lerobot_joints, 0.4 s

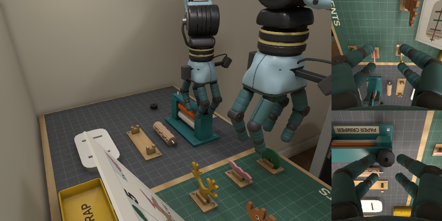R joints 66 30 -96 107 64 -80 -29, 372 -57 111, 0 0 -100, -34 94 0, 31, tips 19 -24 131, 19 23 131, -19 23 131, -19 -23 131. L joints 45 62 -63 134 -114 93 85, 337 202 190, 0 0 -100, 94 33 0, 39, tips 18 28 131, 19 -27 131, -19 -28 131, -19 28 131. Torso joints 815. Base. Camera 534 510 411, -11 -88 -46, -99 14 -3
{"right_j1.pos": 65.5, "right_j2.pos": 29.8, "right_j3.pos": -95.5, "right_j4.pos": 107.4, "right_j5.pos": 64.1, "right_j6.pos": -80.0, "right_j7.pos": -28.9, "right_grip.pos": 28, "right_thumb_x.pos": 18.9, "right_thumb_y.pos": -23.7, "right_thumb_z.pos": 131.4, "right_index_x.pos": 18.6, "right_index_y.pos": 23.4, "right_index_z.pos": 130.8, "right_middle_x.pos": -18.6, "right_middle_y.pos": 23.4, "right_middle_z.pos": 131.1, "right_ring_x.pos": -18.6, "right_ring_y.pos": -23.1, "right_ring_z.pos": 131.1, "left_j1.pos": 44.6, "left_j2.pos": 62.3, "left_j3.pos": -62.6, "left_j4.pos": 133.5, "left_j5.pos": -114.0, "left_j6.pos": 93.3, "left_j7.pos": 85.1, "left_grip.pos": 35, "left_thumb_x.pos": 18.5, "left_thumb_y.pos": 28.0, "left_thumb_z.pos": 130.8, "left_index_x.pos": 18.6, "left_index_y.pos": -27.5, "left_index_z.pos": 130.8, "left_middle_x.pos": -18.6, "left_middle_y.pos": -27.7, "left_middle_z.pos": 130.8, "left_ring_x.pos": -18.6, "left_ring_y.pos": 28.0, "left_ring_z.pos": 130.9, "t1.pos": 815.3, "forward.pos": 0.0, "left.pos": 0.0, "turn_left.pos": 0.0}

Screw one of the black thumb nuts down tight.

{"right_j1.pos": 72.3, "right_j2.pos": 26.9, "right_j3.pos": -103.6, "right_j4.pos": 109.0, "right_j5.pos": 67.4, "right_j6.pos": -75.6, "right_j7.pos": -88.3, "right_grip.pos": 28, "right_thumb_x.pos": 18.9, "right_thumb_y.pos": -23.8, "right_thumb_z.pos": 131.3, "right_index_x.pos": 18.6, "right_index_y.pos": 23.5, "right_index_z.pos": 130.7, "right_middle_x.pos": -18.6, "right_middle_y.pos": 22.8, "right_middle_z.pos": 130.6, "right_ring_x.pos": -18.6, "right_ring_y.pos": -23.1, "right_ring_z.pos": 130.9, "left_j1.pos": 44.6, "left_j2.pos": 62.3, "left_j3.pos": -62.5, "left_j4.pos": 133.6, "left_j5.pos": -113.8, "left_j6.pos": 93.3, "left_j7.pos": 85.1, "left_grip.pos": 35, "left_thumb_x.pos": 18.5, "left_thumb_y.pos": 28.2, "left_thumb_z.pos": 130.8, "left_index_x.pos": 18.6, "left_index_y.pos": -27.7, "left_index_z.pos": 130.8, "left_middle_x.pos": -18.6, "left_middle_y.pos": -27.6, "left_middle_z.pos": 130.8, "left_ring_x.pos": -18.6, "left_ring_y.pos": 28.2, "left_ring_z.pos": 130.9, "t1.pos": 814.8, "forward.pos": -0.1, "left.pos": -0.1, "turn_left.pos": 0.0}
